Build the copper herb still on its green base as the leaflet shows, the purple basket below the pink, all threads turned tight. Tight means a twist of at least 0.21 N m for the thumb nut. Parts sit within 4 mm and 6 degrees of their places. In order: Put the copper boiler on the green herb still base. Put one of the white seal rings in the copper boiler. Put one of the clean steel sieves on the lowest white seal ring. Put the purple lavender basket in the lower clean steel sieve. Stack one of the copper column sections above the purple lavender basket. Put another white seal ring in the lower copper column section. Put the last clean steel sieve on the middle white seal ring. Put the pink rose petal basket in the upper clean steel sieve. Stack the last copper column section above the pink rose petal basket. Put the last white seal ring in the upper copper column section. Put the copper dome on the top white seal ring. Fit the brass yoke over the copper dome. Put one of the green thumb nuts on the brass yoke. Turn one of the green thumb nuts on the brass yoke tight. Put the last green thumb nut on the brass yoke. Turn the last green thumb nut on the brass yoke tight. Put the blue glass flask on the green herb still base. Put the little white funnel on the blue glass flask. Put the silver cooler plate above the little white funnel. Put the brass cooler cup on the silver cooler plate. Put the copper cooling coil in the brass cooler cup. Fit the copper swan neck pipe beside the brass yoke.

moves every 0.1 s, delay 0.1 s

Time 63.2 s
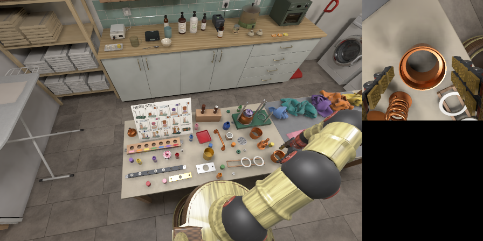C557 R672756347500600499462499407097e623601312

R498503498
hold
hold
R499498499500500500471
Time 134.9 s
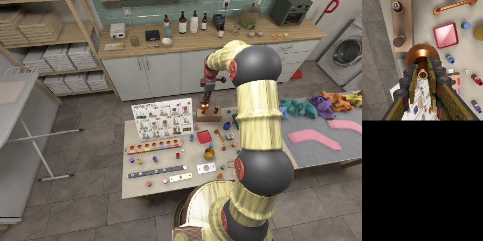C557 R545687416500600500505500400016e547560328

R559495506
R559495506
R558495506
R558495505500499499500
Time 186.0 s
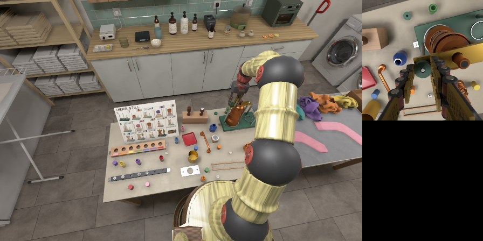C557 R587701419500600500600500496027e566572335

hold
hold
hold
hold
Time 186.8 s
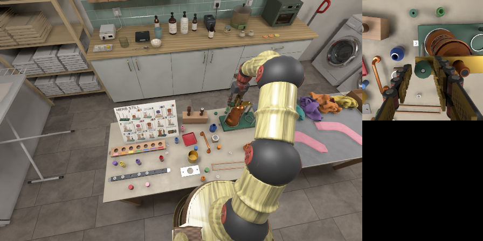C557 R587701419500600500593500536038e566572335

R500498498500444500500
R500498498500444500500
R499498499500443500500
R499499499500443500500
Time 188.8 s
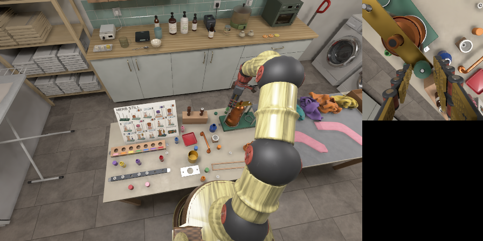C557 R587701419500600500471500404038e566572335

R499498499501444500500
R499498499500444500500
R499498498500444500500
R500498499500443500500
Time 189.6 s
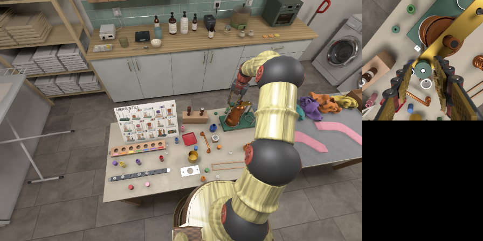C557 R587701419500600500584500446038e566572335

R500498499
hold
R500498499501500499479
hold
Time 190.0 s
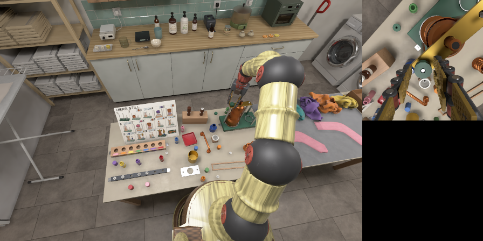C557 R587701419500600500585500447038e566572335

R499498498500500500500
hold
hold
hold
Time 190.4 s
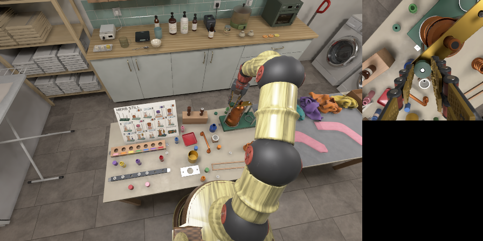C557 R587701419500600500585500447028e566572335

hold
hold
hold
hold
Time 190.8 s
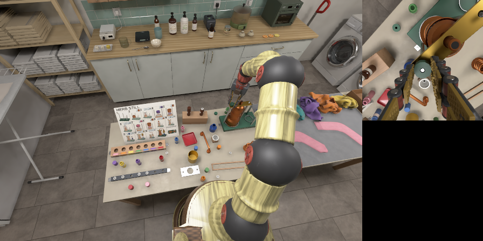C557 R587701419500600500585500447028e566572335

R499498499500512500500
R499498499500534500500
R499498499500551500500
R499498499500557500500
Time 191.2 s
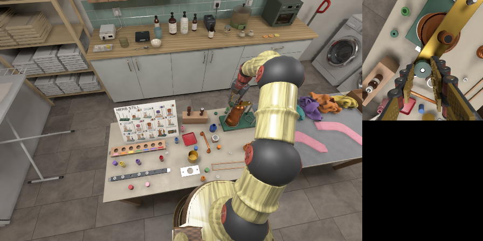C557 R587701419499600500556500417028e566572335

R499498499500557499500
R499498499500557499500
R499498499500557500500
R499498499499557500500
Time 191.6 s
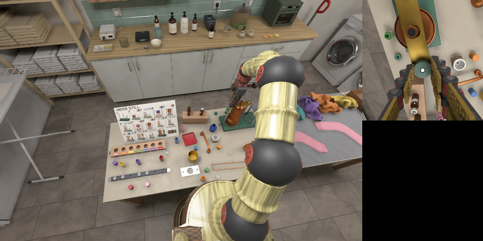C557 R587701419500600501478501402027e566572335

R499498498499558500500
R499498498500558500500
R499498498499557500500
R499498498499557500500
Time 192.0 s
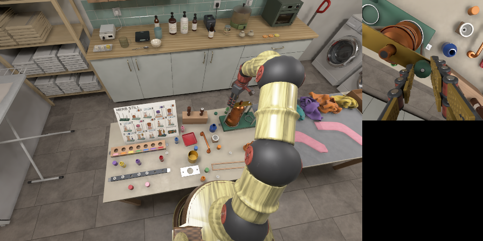C557 R587701419500600500413500450027e566572335

R499498498500557500500
R499498498500558500500
R499498498500558500500
R498499498500557500500
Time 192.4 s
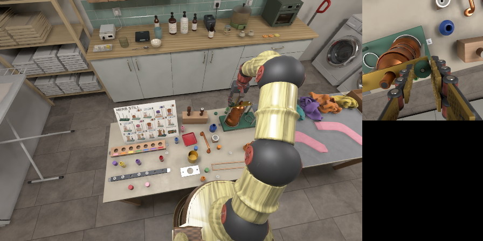C557 R587701419500600500405500530027e566572335

R498499498500557500500
R498499498499557500500
R498499498499557500500
R498499498500557500500
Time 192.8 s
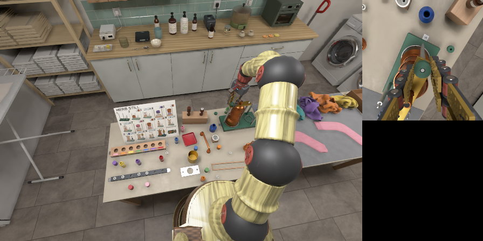C557 R587701419500600500456500590027e566572335

R498499498500558500500
R498499499499558500500
R498499499499557500500
R498499499499557500500
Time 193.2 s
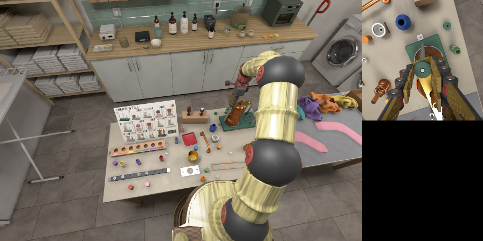C557 R587701419500600500537500593027e566572335

R498499499499557500500
R498499499499557500500
R498499499499557500500
R498499499500557500500
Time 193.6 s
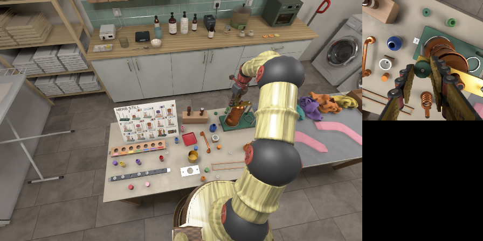C557 R587701419500600500593500537027e566572335

R498499499500545500500
R498499499500524500500
hold
hold
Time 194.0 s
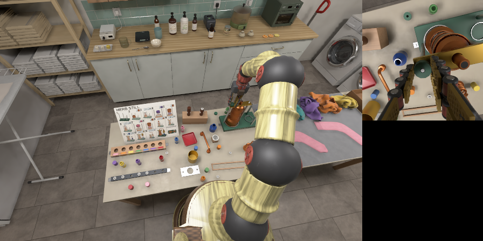C557 R587701419500600500600500496027e566572335

hold
R499499499500499500511
hold
hold
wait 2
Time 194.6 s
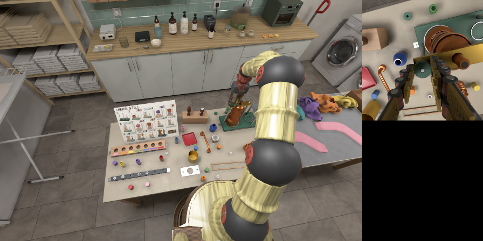C557 R587702419500600500600500496031e566572335

R499498499
hold
hold
R500498498500489500500
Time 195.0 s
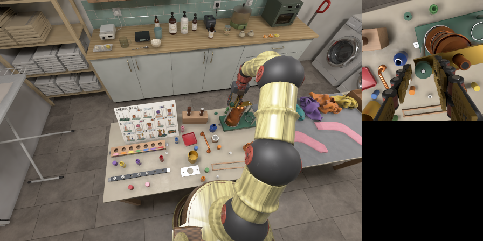C557 R587701419500600500600500497039e566572335

R499498499500468500500
R499498499500453500500
R499498499500447500500
R500498499500446500500
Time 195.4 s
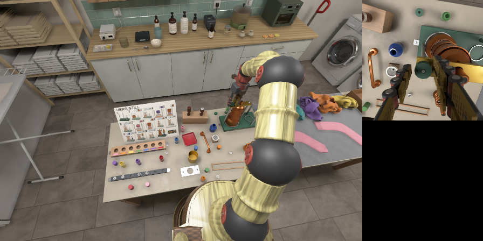C557 R587701419500600500586500551039e566572335

R500498499500446501500
R500498498500447501500
R500498498501447500500
R499498499501446500500
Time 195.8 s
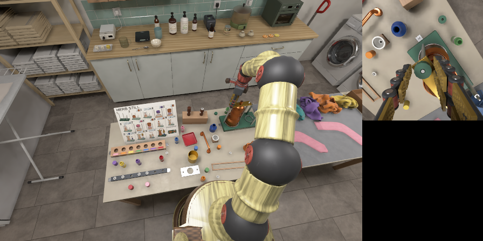C557 R587701419500600500526500597039e566572335

R499498499500446500500
R499499498500447500500
R499499499500447500500
R500498499500446500500
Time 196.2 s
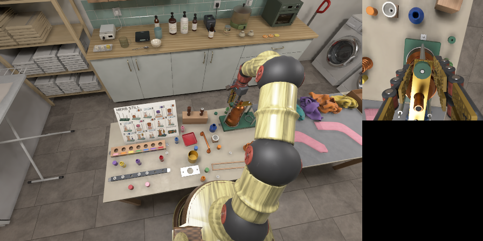C557 R587702419500600500451500587039e566572335

R500498498500446500500
R500498498500447501500
R499498498500447501500
R499498499500446500500
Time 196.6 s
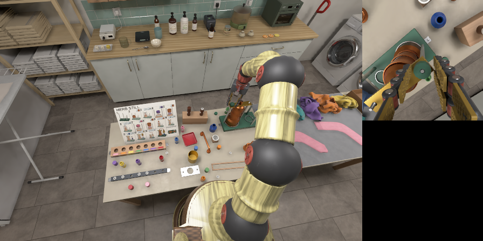C557 R587701419499600500404499529039e566572335

R499498499500446500500
R499499499500446500500
R500499499501447500500
R500498499501447500500
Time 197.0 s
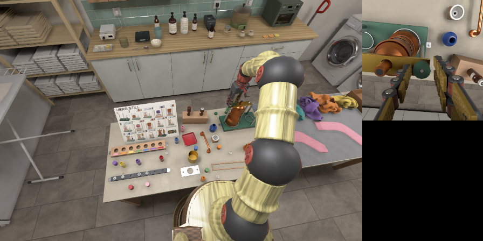C557 R587702419500600500412500453039e566572335

R500497499500447500500
R499498499500446500500
R499499499500446500500
R499498499500455500500
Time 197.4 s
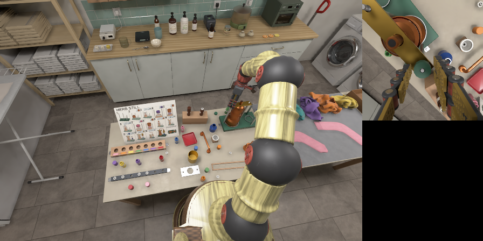C557 R587702419500600500469500405039e566572335

R499498498500471500500
R500498498501486500500
hold
R500498499
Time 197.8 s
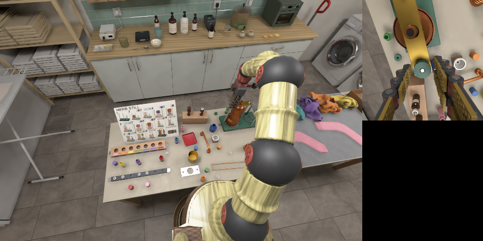C557 R587701419500600501496501400039e566572335

hold
R499499499499500500478
hold
R499498499500500500500
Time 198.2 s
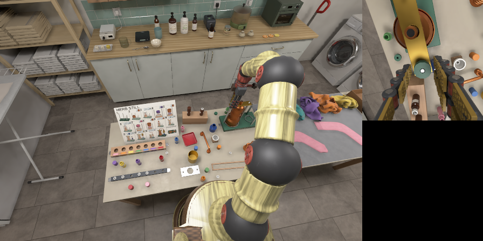C557 R587702419500600499496499400039e566572335

hold
hold
hold
hold
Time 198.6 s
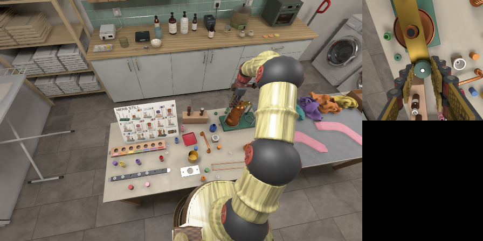C557 R587702419500600500496500400029e566572335

hold
hold
hold
R500498499500512500500
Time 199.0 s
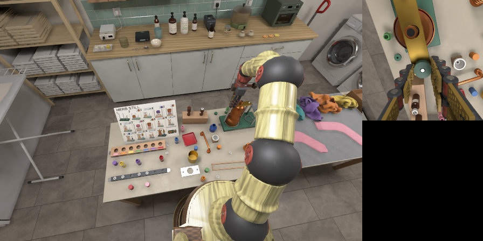C557 R587702419500600500496500400028e566572335

R500498499500534500500
R500498499500550500500
R499498498500555500500
R499498498500556500500
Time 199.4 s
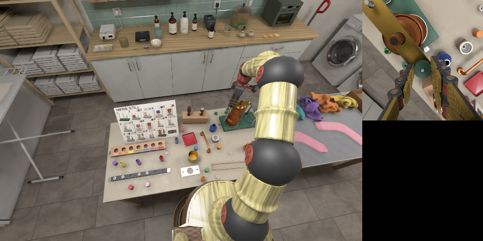C557 R587702419500600500440500420028e566572335

R499498498500556499500
R499498498500556499500
R499498498500557500500
R499498498500557500500
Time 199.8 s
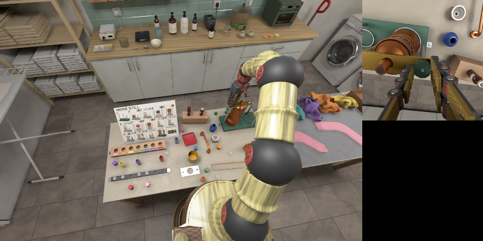C557 R587702419500600500401500488028e566572335

R499498498500556500500
R499498498500556499500
R498498498500556499500
R498498498500557499500
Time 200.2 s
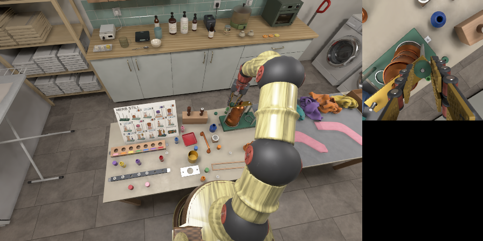C557 R587702419500600500423499564028e566572335

R498498498499557500500
R498498498499556500500
R498498498500556500500
R499498499500557499500
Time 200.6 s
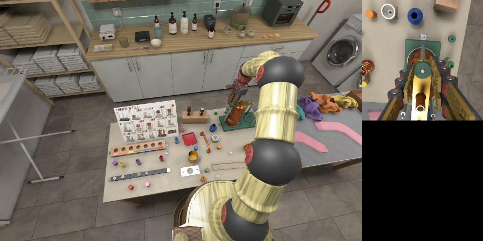C557 R587702419499600500493500600027e566572335

R499499499500557499500
R499499499500557500500
R499499499500558500500
R499499498500547500500
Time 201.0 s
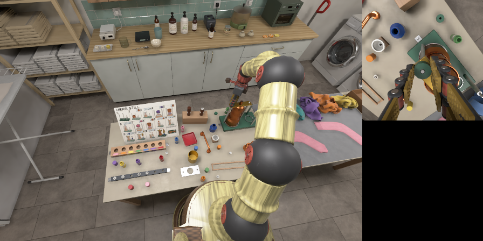C557 R587702420500600500565500576029e566572335

R500499498500526500500
R499499499500509500500
hold
hold
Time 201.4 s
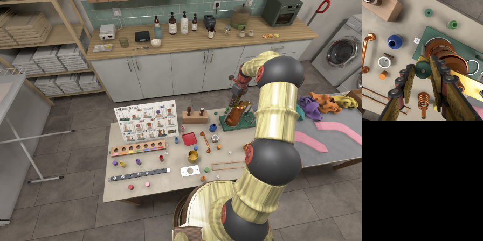C557 R587702419500600500580500560027e566572336

R499498499500501500512
hold
hold
hold
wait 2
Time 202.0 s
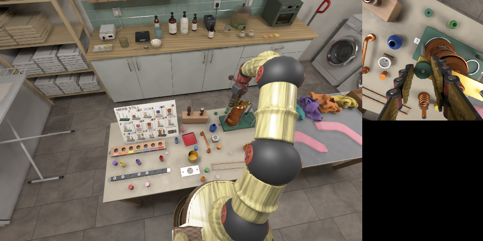C557 R587702419500600500581500559037e566572335

hold
hold
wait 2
R500489499
R499479501
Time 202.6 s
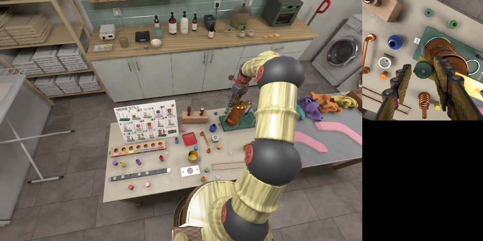C557 R587702419500600500581500559039e566572335

R496469508500499500500
R492469515500498500505
R489479525500496500500
R487495531500495500500
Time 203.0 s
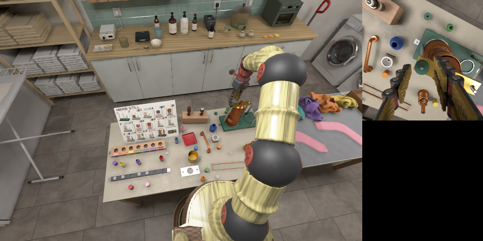C557 R585690424500600500580500560039e564570336

R487516529500496500500
R490531523500497500500
R493544514500498500500
R495549509501498500500
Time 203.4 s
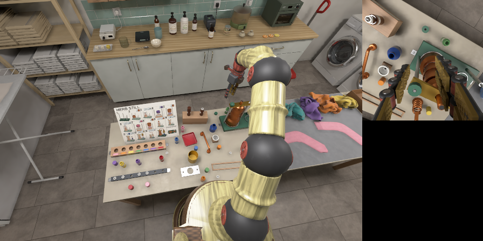C557 R581698435500600499576501565044e564582344

R496553507
R496554507501498500500
R496555508
R496556508
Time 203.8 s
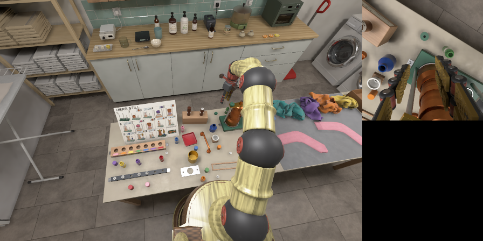C557 R579721440500600499574501567044e563599352

R496555508502499500500
R496554507502498500500
R496552507
R496549507501499500500
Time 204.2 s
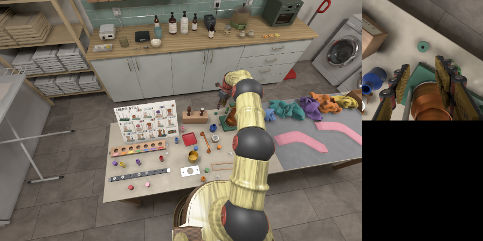C557 R578744443499600499573501568044e563618358

R497537505
R498524503
R499510500
R499503498
